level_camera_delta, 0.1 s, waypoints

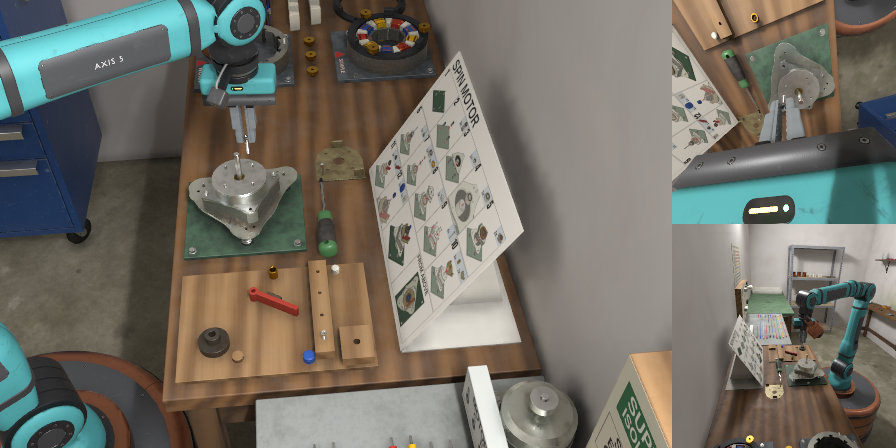R -157 786 949, 0 100 0, -100 0 0, 8. Camera 1801, -1 73 69, 100 1 0

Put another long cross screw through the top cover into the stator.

R469485573500468501492
